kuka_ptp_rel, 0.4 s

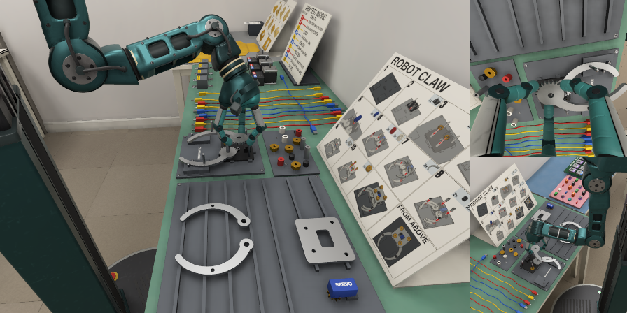R joints 5 -11 112 -36 -81 -118, 341 -91 83, 0 -1 -100, -37 93 -1, 44, tips 0 -28 151, 26 15 152, -29 16 152. Torso joints 811. Base. Camera 17 -581 446, 43 69 -58, 84 -54 -2

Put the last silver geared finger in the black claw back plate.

PTP_REL {A1 -15.44, A2 2.42, A3 -2.79, A4 -3.58, A5 -8.95, A6 12.28}
GRIP(28.9)
SET_middle({middle_x 0.5, middle_y 0.0, middle_z -1.0})
